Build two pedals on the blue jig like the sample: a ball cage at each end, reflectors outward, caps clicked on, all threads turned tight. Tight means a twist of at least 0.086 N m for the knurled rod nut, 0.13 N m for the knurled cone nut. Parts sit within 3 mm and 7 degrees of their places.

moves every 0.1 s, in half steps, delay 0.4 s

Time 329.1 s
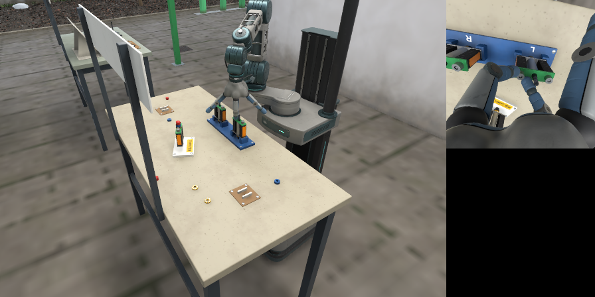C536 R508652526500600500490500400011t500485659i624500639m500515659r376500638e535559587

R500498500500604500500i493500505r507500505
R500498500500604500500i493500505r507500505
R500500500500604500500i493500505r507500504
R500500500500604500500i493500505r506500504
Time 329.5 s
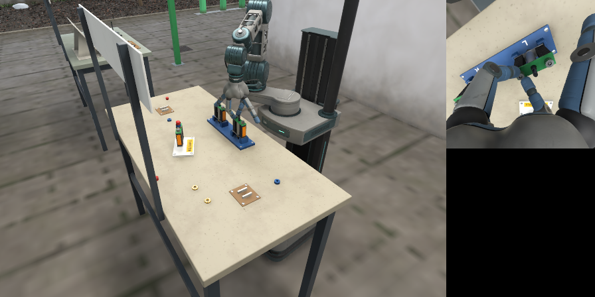C536 R508653526500600500420500440009t500486657i617500645m500514658r384500645e535559587

R500500500500584500500i495500503r506500503e507498496
R500500500500544500500i499500501r506500503
Ri503500498r504500502
Rr505500503
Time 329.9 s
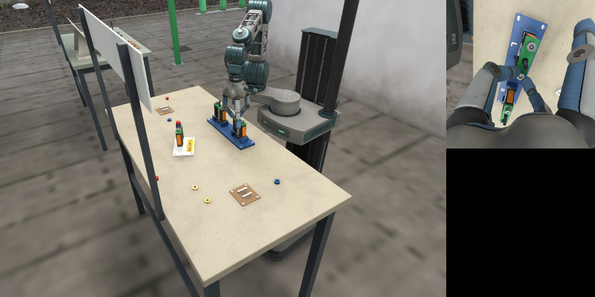C536 R508652526500600500400500503009t500486658i610500650m500514658r391500650e535559587

Rr505500502
Rt500506497m500491495r503500501
Rt500502499i499500501m500497499r499500499
R500498500500488500500t500499500m500501500r496500498
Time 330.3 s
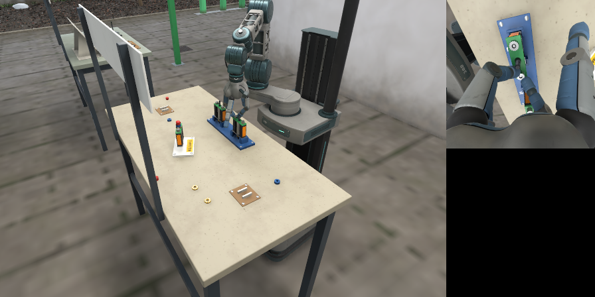C536 R508653526500600500409500541009t500486657i606500652m500514658r398500653e535559586

R500498500500452500500t500496500m500503500
R500500500500416500500t500495500i501500500m500505500r496500498
R500500500500398500500t500495500i508500495m500505499r488500493
R500500500500396500500t500497500i511500492m500503500r486500491
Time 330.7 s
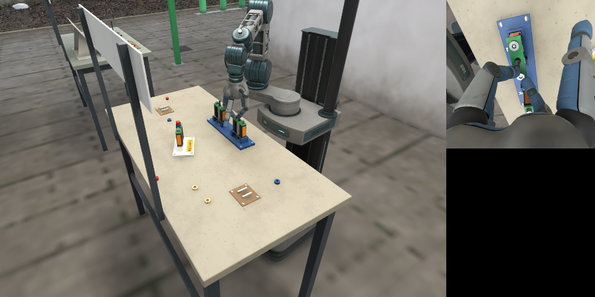C536 R508653526500600500409500541010t500486658i608500651m500515658r401500655e536559586

R500500500500396500500i508500494r486500490
R500500500500396500500i506500495r488500491
R500500500500396500500i506500495r491500493
R500500500500396500500i507500494r494500495
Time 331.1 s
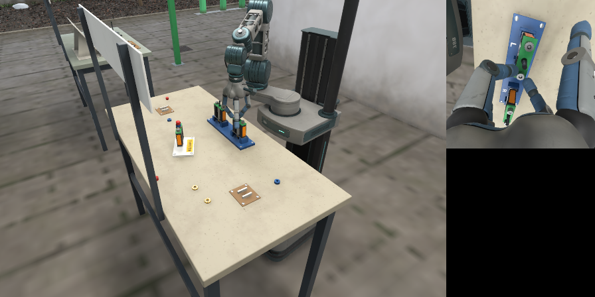C536 R508652526500600500401500489019t500481658i609500650m500519658r396500652e535559586

R500500500500396500500r497500497
R500500500501406501500r498500498
R500500500501442501500i502500498
hold
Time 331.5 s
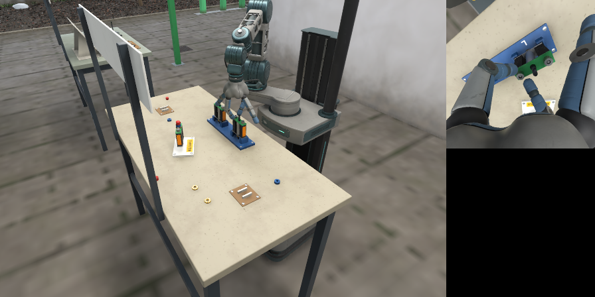C536 R508652526500600500437500422022t500480658i618500643m500521658r380500641e535559587

hold
hold
hold
hold
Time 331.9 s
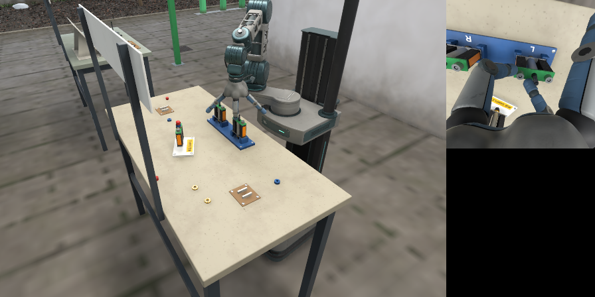C536 R508652526500600500496500400022t500480658i623500639m500521658r376500638e535559587

hold
R500502500
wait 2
Rt500501500m500498500
Rt500505500m500494500
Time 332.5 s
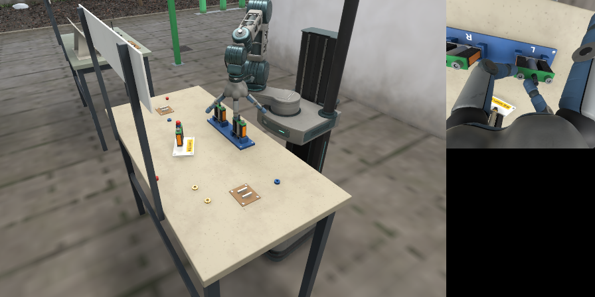C536 R508653526500600500496500400022t500480658i624500638m500521658r376500638e535559587

hold
R500500500500502500500t500505500m500494500
R500500500500510500500t500505500m500494500
R500500500500544500500t500501499m500498499
R500500500500582500500t500504497i499500501m500493496r502500502
R500500500500600500500t500507496i496500504m500489493r505500505
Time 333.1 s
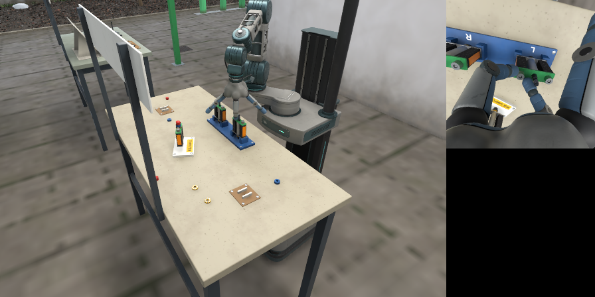C536 R508653526500600500496500400013t500484658i624500638m500516658r376500638e535559586

R500500500500604500500t500509496i493500506m500486493r507500506
R500498500500604500500t500508496i493500506m500487493r507500506
R500498500500604500500i493500506r507500505
R500500500499604499500i493500505r507500505
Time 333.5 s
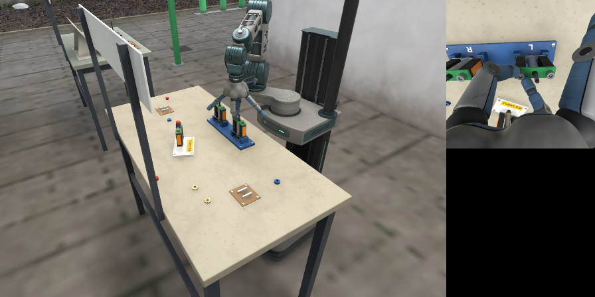C536 R508653526500600500456500410011t500485657i624500638m500514658r377500639e535559586

R500500500500604500500i493500505r507500505
R500500500500604500500i493500505r507500505
R500498500499596501500i493500505r507500505
R500498500499560501500i494500504r507500504e508498500
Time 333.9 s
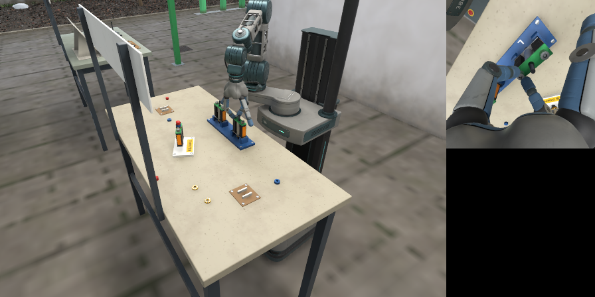C536 R508653526500600500409500458009t500486657i617500644m500514658r384500645e535559586

R500500500500522500500i498500501r506500503
R501500501
Ri500500499r505500502
Rt500506497i498500501m500489494r504500502
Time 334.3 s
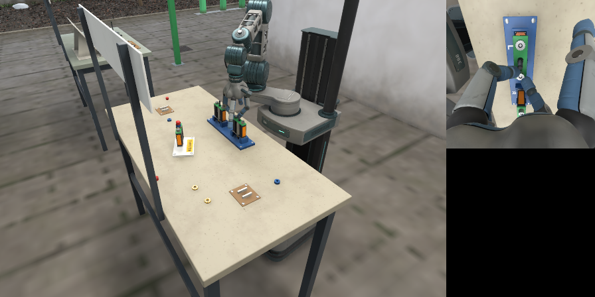C536 R508653526500600500407500537009t500486657i608500651m500514658r393500651e535559586

Rt500503499i499500501m500495498r501500500
R500500500500496500500t500499500m500501500r497500499
R500500500500464500500t500497500i501500500m500503500
R500500500500424500500t500495500m500505500
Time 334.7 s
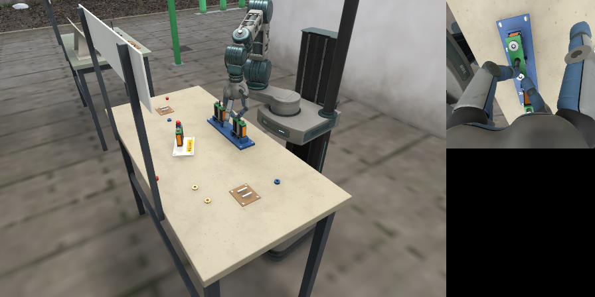C536 R508653526500600500409500541009t500486657i606500652m500514658r398500654e535559586

R500500500500400500500
R500500500500396500500t500499500i501500499m500503500r499500499
R500500500500396500500t500499500i505500496r490500493
R500500500500396500500i512500491r486500491
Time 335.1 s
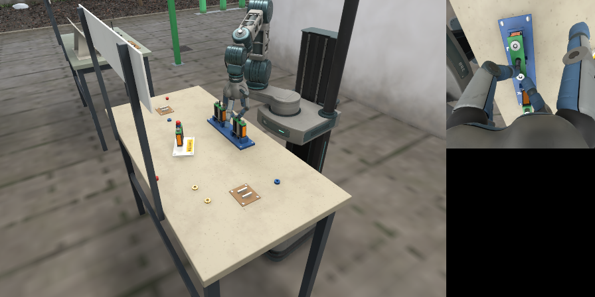C536 R508653526500600500405500531013t500484657i606500652m500516658r397500653e535559586

R500500500500396500500i512500491r486500490
R500500500500396500500i508500494r489500491
R500500500501396501500i505500495r493500494
R500500500501398501500i505500495r495500495
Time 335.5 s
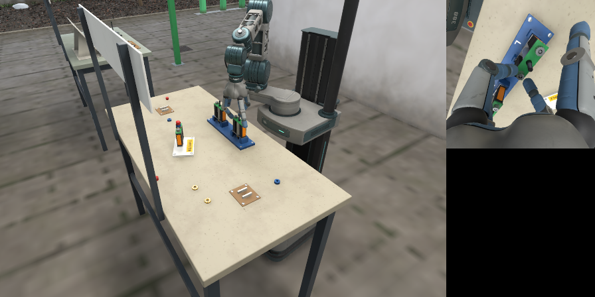C536 R508653526500600500410500457020t500481657i607500651m500520658r395500652e535559586

R500500500500430500500i505500495r497500497
R500500500500472500500i504500496r498500498
hold
hold
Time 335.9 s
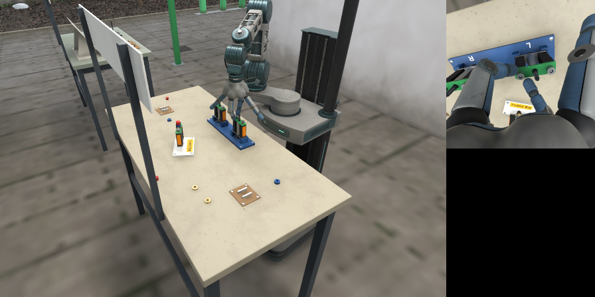C536 R508653526500600500466500406021t500480657i618500643m500520658r379500641e535559587

Rt500504500m500494499
R500500500500502500500
Rt500505500
R500500500500508500500t500505500m500495500
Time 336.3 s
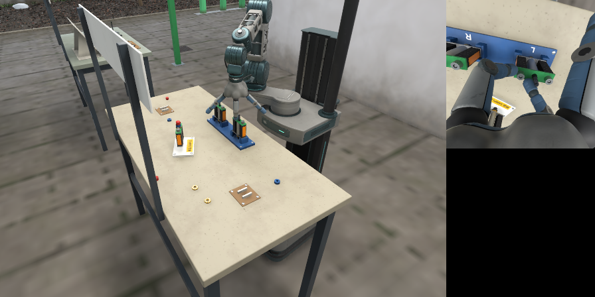C536 R508653526500600500497500400021t500480657i623500639m500520658r377500638e535559587

R500498500500544500500t500503500m500501500
R500498500500582500500t500502499m500495498r501500501
R500500500500600500500t500504496i497500503m500490494r505500504
R500502500500604500500t500506495i493500506m500486492r507500506
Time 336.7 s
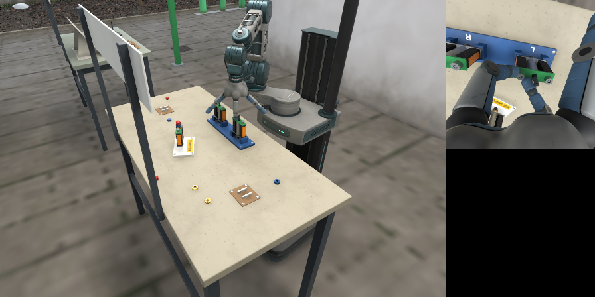C536 R508653526500600500496500400013t500484657i624500638m500515657r376500638e535559587

R500500500500604500500t500507496i493500506m500488493
R500500500500604500500i493500506m500489494r507500505
R500498500499604499500i493500505r507500505
R500500500499604499500i493500505r507500505
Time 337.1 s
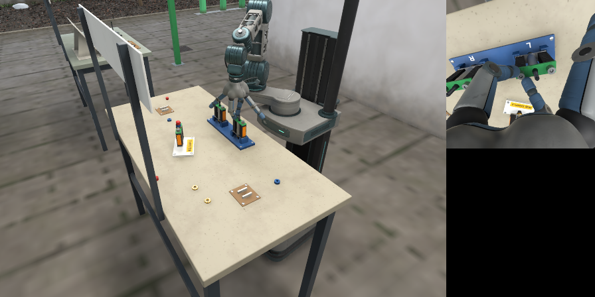C536 R508653526500600500448500415011t500485657i623500639m500515657r377500639e535559587

R500500500500604500500i493500505r507500505
R500500500500598500500i493500505r507500505
R500498500500562500500i493500504r507500504e509500497
Ri497500502r507500504
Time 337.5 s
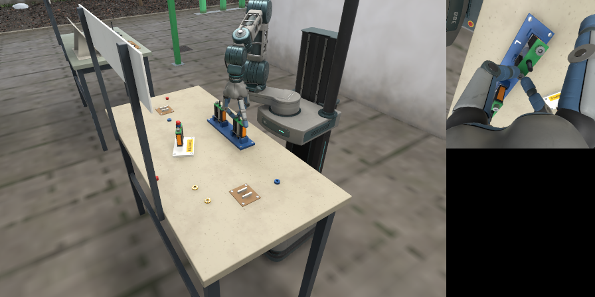C536 R508653526500600500401500486009t500485656i614500647m500513656r387500646e535559587

Rr507500504
Ri498500501r507500504
Ri499500501
hold
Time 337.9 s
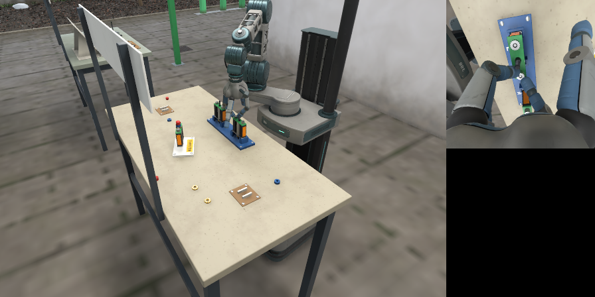C536 R507653526500600500408500540009t500485656i607500651m500513656r393500651e535559586

Rt500503499m500495498r500500499
Rt500499500i501500499m500501500r498500499
R500502500500476500500t500498500m500503500
R500502500500434500500t500497500m500503500
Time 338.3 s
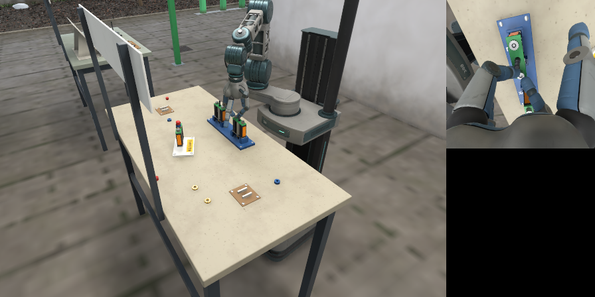C536 R508652526500600500409500541008t500486656i605500653m500513656r401500655e536559586

R500500500500406500500
R500500500500398500500t500498500
R500500500500396500500i504500497m500502500r494500497
R500500500500396500500t500499500i505500496m500502500r486500491
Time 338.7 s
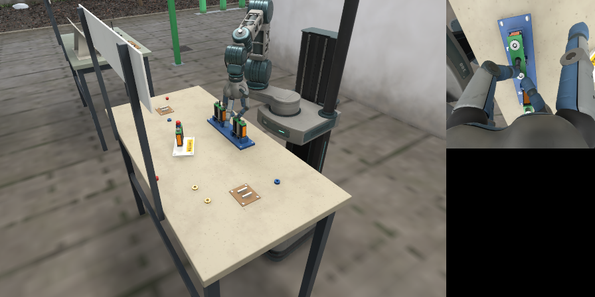C536 R508652526500600500406500534011t500485656i606500653m500515657r400500655e536559586

R500500500500396500500t500498501i512500491m500503501r482500488
R500502500500396500500
R499500499500396500500i511500492r489500491
R500500500500396500500i508500493r493500494
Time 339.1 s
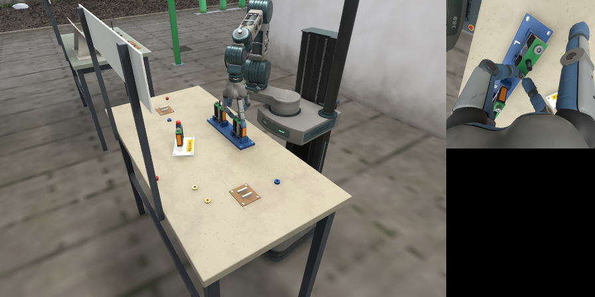C536 R508653526500600500407500463016t500482656i606500652m500517657r399500654e535559587

R500500500500418500500i506500495r495500496
R500500500500460500500r497500497
Ri502500498
Rr499500499
